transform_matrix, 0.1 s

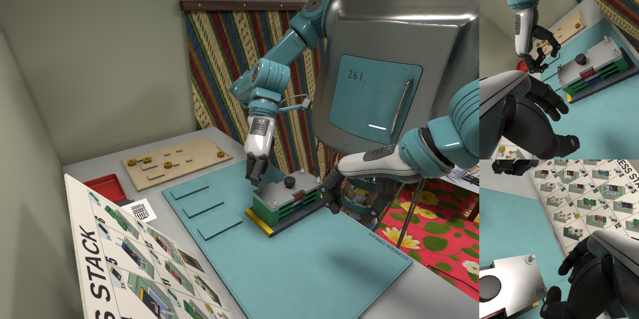R 456 -23 118, -1 -2 -100, 82 57 -2, 11, tips 17 29 106, 17 65 108, 6 44 73. L 414 171 152, 0 0 -100, -34 94 0, 33, tips 15 -23 125, 24 -71 126, 7 -71 125. Base. Camera 752 323 443, -49 -70 -52, -82 57 0
right matrix: -0.572 0.820 -0.009 0.456 0.820 0.572 -0.015 -0.023 -0.007 -0.016 -1.000 0.118; gripper: 0.011; thumb: 0.017 0.029 0.106; index: 0.017 0.065 0.108; middle: 0.006 0.044 0.073
left matrix: -0.941 -0.338 0.004 0.414 -0.338 0.941 0.000 0.171 -0.004 -0.002 -1.000 0.152; gripper: 0.033; thumb: 0.015 -0.023 0.125; index: 0.024 -0.071 0.126; middle: 0.007 -0.071 0.125
base: 0.000 0.000 0.000

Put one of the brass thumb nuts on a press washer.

right matrix: -0.573 0.820 -0.012 0.456 0.820 0.573 -0.017 -0.023 -0.007 -0.019 -1.000 0.129; gripper: 0.010; thumb: 0.017 0.030 0.106; middle: 0.006 0.044 0.074
left matrix: -0.941 -0.338 0.004 0.414 -0.338 0.941 0.000 0.171 -0.004 -0.002 -1.000 0.151; index: 0.024 -0.072 0.126
